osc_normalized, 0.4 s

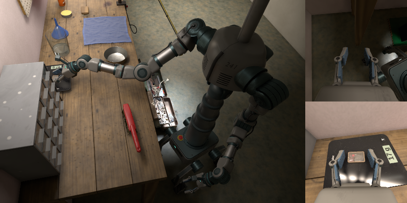R 731 -563 920, 78 -38 -50, -44 -90 0, 64. L 353 278 637, 57 -30 -76, -47 -88 -1, 46. Base. Camera 739 410 1837, -35 -48 -80, -85 53 6

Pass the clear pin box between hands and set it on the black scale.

[-0.199, 0.091, 0.228, 0.030, 0.051, 0.002, -0.34, 0.000, -0.002, 0.001, 0.000, 0.000, 0.000, 0.04, 0.000, 0.000, 0.000]
